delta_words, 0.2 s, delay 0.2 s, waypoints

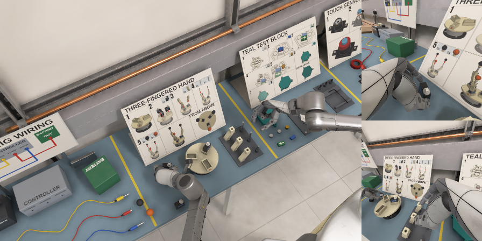R 253 1213 716, -52 77 -37, -58 0 82, 17, tips 15 27 134, 16 74 135, 7 47 80, -11 43 71. L -130 1371 606, 2 77 64, 100 0 -3, 31, tips 13 -18 134, 16 -83 136, 7 -47 80, -11 -43 72. Camera 1407, -4 85 52, 100 5 0

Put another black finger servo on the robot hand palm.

R right 0 open 1t500500500i500500500m500500500r500500500 L down 2 away 2 close 3t501496500i500504500m500500501r500500500
